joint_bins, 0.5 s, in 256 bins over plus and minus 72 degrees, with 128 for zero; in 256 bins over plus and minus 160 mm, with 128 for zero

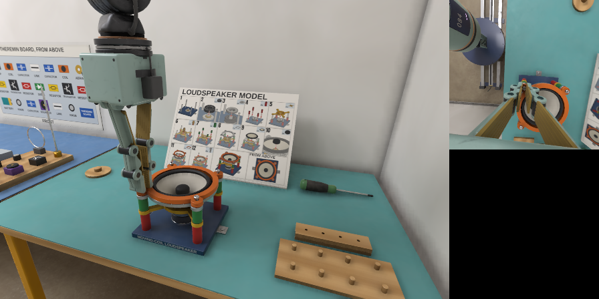R joints 32 19 133 0 28 -118, 470 -271 136, 0 0 -100, 100 -7 0, 10. Torso joints 19. Camera 96 -565 375, 89 27 -36, 30 -95 2

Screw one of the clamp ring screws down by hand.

128 128 128 127 128 208 10 128
